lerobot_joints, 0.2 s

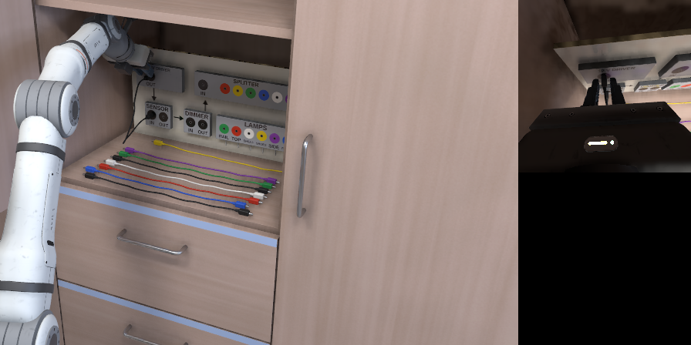R joints -19 31 56 -21 46 28, 806 195 201, 78 0 -62, -1 -100 -1, 20. Torso joints 316. Base. Camera -530 -619 655, 85 31 -43, 36 -93 5
{"j1.pos": -18.9, "j2.pos": 30.5, "j3.pos": 56.1, "j4.pos": -21.2, "j5.pos": 45.6, "j6.pos": 27.8, "grip.pos": 18, "t1.pos": 316.1, "forward.pos": 0.0, "left.pos": 0.0, "turn_left.pos": 0.0}

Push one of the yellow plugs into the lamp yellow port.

{"j1.pos": -19.1, "j2.pos": 26.9, "j3.pos": 62.0, "j4.pos": -27.9, "j5.pos": 42.0, "j6.pos": 35.1, "grip.pos": 18, "t1.pos": 316.0, "forward.pos": 0.0, "left.pos": 0.0, "turn_left.pos": 0.0}
